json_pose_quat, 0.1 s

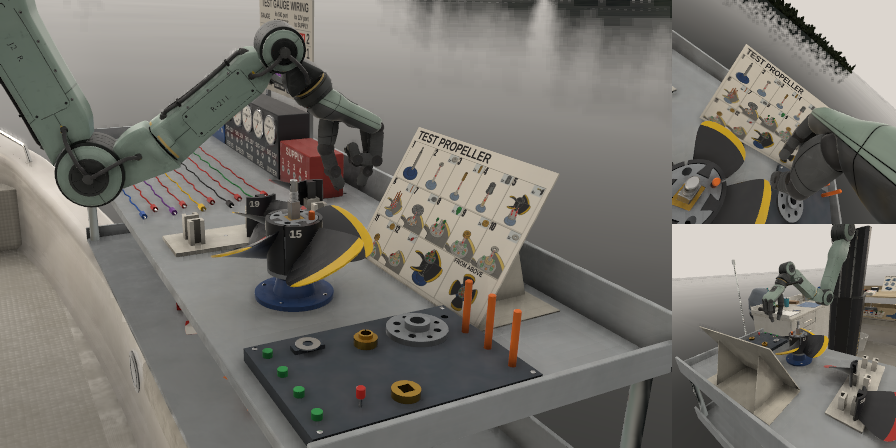R 638 -115 1127, 4 0 -100, 100 -7 4, 11, tips 20 35 148, 21 78 150, 8 53 89, -13 48 79. Base. Camera 69 -1185 1466, 43 84 -33, 89 -45 1
{"arm": {"position": [0.638, -0.115, 1.127], "rotation": [0.014, 0.732, 0.681, 0.012], "gripper": 0.011, "thumb": [0.020, 0.035, 0.148], "index": [0.021, 0.078, 0.150], "middle": [0.008, 0.053, 0.089], "ring": [-0.013, 0.048, 0.079]}, "base": [0.000, 0.000, 0.000]}

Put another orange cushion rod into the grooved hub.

{"arm": {"position": [0.663, -0.159, 1.110], "rotation": [0.013, 0.747, 0.665, 0.009], "index": [0.020, 0.078, 0.150], "middle": [0.008, 0.052, 0.089]}}
